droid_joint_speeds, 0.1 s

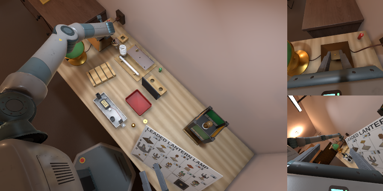R joints -15 17 3 121 -73 76 -16, 367 -82 1093, 13 99 4, 51 -3 -86, 128. L joints 49 56 -87 38 -121 56 108, 475 863 846, -15 57 -81, 97 25 0, 36. Torso joints 913. Base. Camera 334 -28 1927, 19 29 -94, 89 -46 3

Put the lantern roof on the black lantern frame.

[0.00, 0.00, 0.00, -0.01, 0.00, 0.00, 0.00, 0.00, 0.33, 0.50, 0.04, 0.87, -0.14, 0.51, 0.12, 0.80, 0.000, 0.000, 0.000, 0.00]
